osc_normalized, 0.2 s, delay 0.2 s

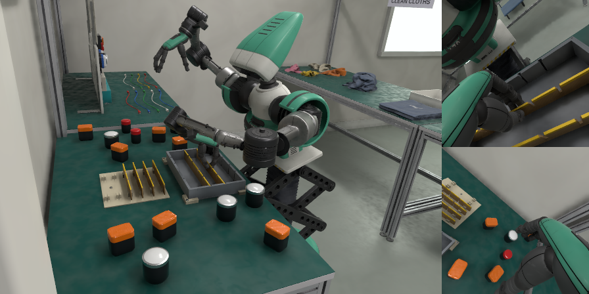R 423 -197 337, 0 0 -100, 100 0 0, 96, tips 15 -12 123, 21 106 124, 4 106 125, -13 107 122, -28 104 102. L 381 74 40, -9 3 -100, 99 -4 -9, 0, tips 15 -39 124, 23 -53 126, 7 -54 125, -10 -42 56, -22 -42 51. Camera 864 1050 590, -43 -81 -40, -89 45 5

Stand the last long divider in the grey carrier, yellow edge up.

[0.001, 0.001, 0.000, 0.000, 0.000, 0.000, -1.00, 0.000, 0.000, 0.000, 0.000, 0.000, 0.000, 0.000, 0.000, 0.000, 0.000, 0.000, 0.000, 0.000, 0.000, 0.000, 0.001, 0.002, 0.063, 0.000, 0.000, 0.000, 0.79, -0.001, 0.025, 0.000, 0.000, -0.036, 0.000, 0.000, -0.024, 0.001, 0.001, -0.002, 0.006, 0.000, 0.000, 0.000]
